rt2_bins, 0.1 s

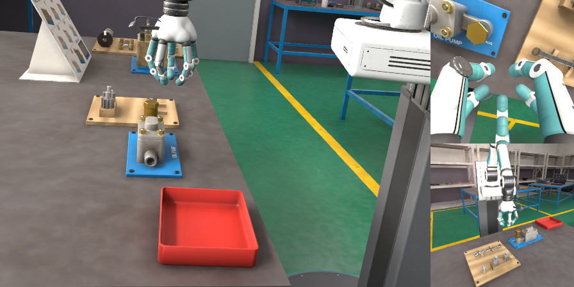R 546 -9 149, 0 0 -100, -38 -93 0, 42, tips 0 -30 147, 27 -9 146, 17 23 146, -16 23 146, -28 -9 146. Camera 346 1198 441, 6 -94 -35, -99 -10 9

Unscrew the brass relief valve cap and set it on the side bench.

0 131 135 129 127 128 104 182 128 128 128 128 128 128 128 128 128 128 128 128 128 128 128
